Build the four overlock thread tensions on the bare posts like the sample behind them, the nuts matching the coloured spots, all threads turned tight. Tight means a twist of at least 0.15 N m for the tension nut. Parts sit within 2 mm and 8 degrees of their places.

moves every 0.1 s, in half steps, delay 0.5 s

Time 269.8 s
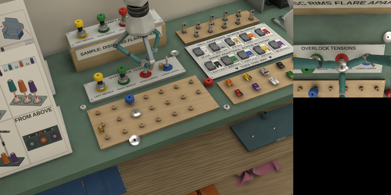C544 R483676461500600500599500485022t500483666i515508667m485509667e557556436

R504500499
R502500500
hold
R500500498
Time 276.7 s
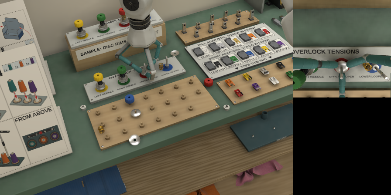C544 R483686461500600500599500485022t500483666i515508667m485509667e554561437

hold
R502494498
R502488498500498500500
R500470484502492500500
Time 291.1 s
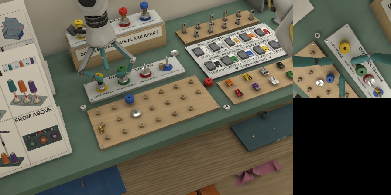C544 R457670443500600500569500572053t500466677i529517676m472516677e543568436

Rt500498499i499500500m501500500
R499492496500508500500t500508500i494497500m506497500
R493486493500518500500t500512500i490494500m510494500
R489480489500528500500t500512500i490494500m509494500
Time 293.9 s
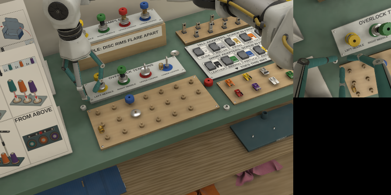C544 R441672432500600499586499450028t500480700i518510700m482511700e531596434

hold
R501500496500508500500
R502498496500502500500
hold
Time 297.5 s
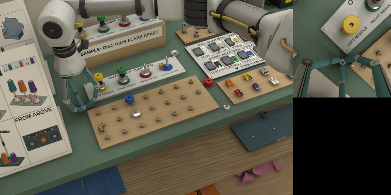C544 R436681429500600500560500420013t500488699i512507699m489506699e526604430

R608460568e571358495
R614476575
R615490577
R613500577
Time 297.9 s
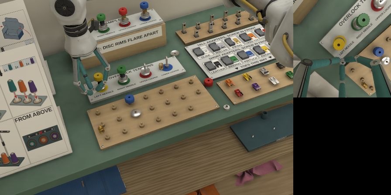C544 R447669436500600500560500420013t500488699i512507699m489507699e535588435

R600510567
R584518555
R556518533
hold
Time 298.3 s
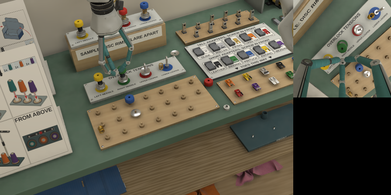C544 R464663448500600500560500420013t500488699i512507699m489507699e547560435

hold
hold
hold
R502498498
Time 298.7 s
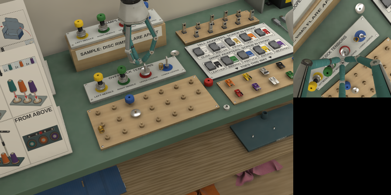C544 R481665459500600499560500420013t500488699i512507699m489507699e557552434

R500502498
R500506498
R500508498t500502500i496499499
R502510498
R502510498
R502512498
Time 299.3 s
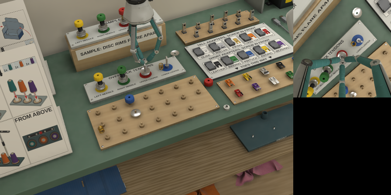C544 R483666461500600500560500420013t500488699i512507699m489507699e559551434

R502508498
R504504499
R502500498
hold
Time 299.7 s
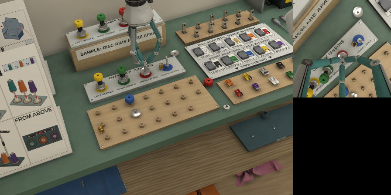C544 R483668461500600500560500420013t500488699i512507699m489506699e558552435

R500498498
hold
R501498496
Ri497497499
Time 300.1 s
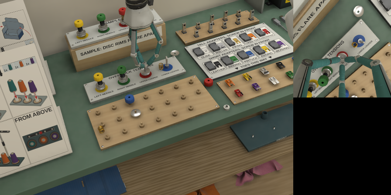C544 R483670461500600500560499420013t500488700i511508699m489506699e558553435

R502498496
R502502498
R502506498
R502510498
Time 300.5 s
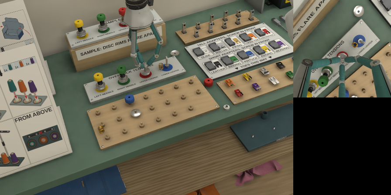C544 R483670461500600500560500420013t500488700i511508699m489506699e558553435

R502512498
R502512498
R502512498
R502510498
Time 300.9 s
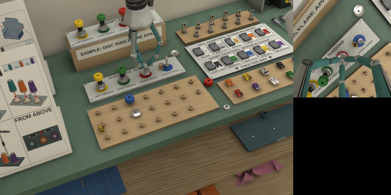C544 R483670461500600500560500420013t500487700i512507699m489506699e558553435

R502510498
R502508498
hold
hold
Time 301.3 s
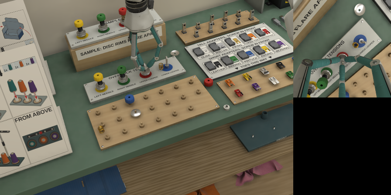C544 R482673461500600500560500420013t500487700i512507699m489506699e557554435

hold
Rt500502499i498499499m502499499
Rt500501500i499500500m501500500
Rt500499500i501500500m499500500
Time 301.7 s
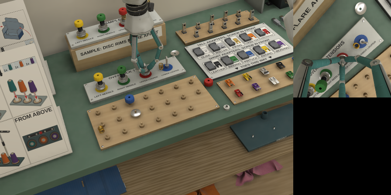C544 R483675461500600500560499420013t500487700i512507699m489506699e556555435

Rt500498500i502501500m498501500
Rt500497500i502501500m498501500
R502498498t500497500i503502500m497502500
Rt500495500i505503501m494503501
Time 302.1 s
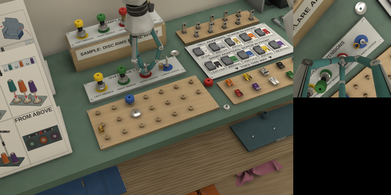C544 R483675461500600500560500420013t500488699i512507699m489507699e556556435

Ri506504501m493504501
Ri507504501
Ri501500500m499500500
R502494498i498499500m501499500
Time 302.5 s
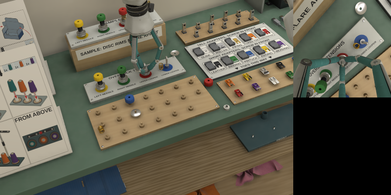C544 R483675461500600500560500420016t500485700i513507699m488507699e556556435

R502490498m502499500
R508484501500488500500
R521476507500456500500
R537474513502422500500
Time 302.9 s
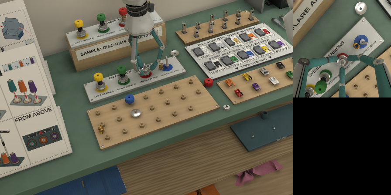C544 R483675461500600500560499420029t500480699i519511700m481511700e556556435

R548480518502394502500e544508506
R554490521500382500500
R556500523500378500500
R548504518500392500500
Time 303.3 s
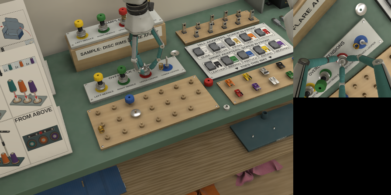C544 R483674461500600500563499422026t500480699i517510700m483510699e557555435

R531502510500430500500
R516498504500466500500
hold
hold
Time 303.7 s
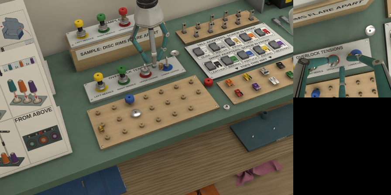C544 R491671465500600500596500471026t500480699i517510700m483510699e564554435

hold
hold
R500500498
R500502498
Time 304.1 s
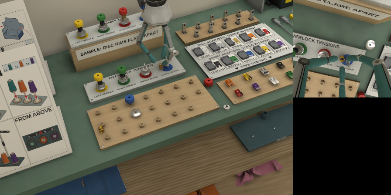C544 R496672467500600500599500511026t500480699i517510700m483510699e569555436

R502506498
R502508498
R502510498
R502512498
R502512498
R502512498
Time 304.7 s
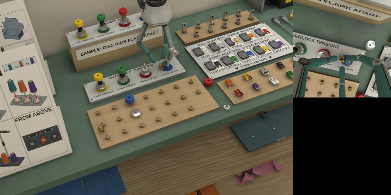C544 R496673467500600500599500511026t500480699i517510700m483510699e569555436

R500512498
R500512498
R501508496
hold
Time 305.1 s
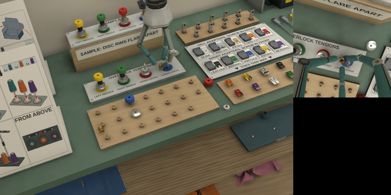C544 R496675467500600500599500511026t500480699i517510700m483510699e568556436

R502500498
R502498498
hold
hold
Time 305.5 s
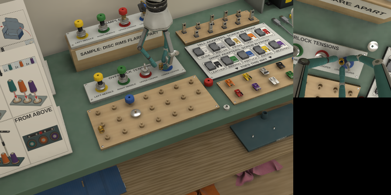C544 R496677467500600500599500511026t500480699i517510700m483510699e567557436

Rt500503500i497498500m503498500
Rt500505500i496497500m504498500
Rt500505500i496497500m504498500
Rt500505500i496497500m504498500
Rt500505500i496498500m504497500
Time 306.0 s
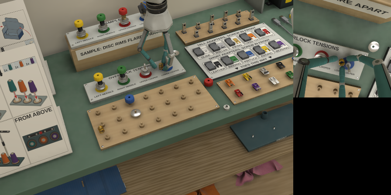C544 R496678467500600500599500511026t500480699i517510700m483510699e567557437

Rt500505500i495498500m504497500
Rt500502499i497498499m503498499
Rt500504498i494496497m506497497
hold
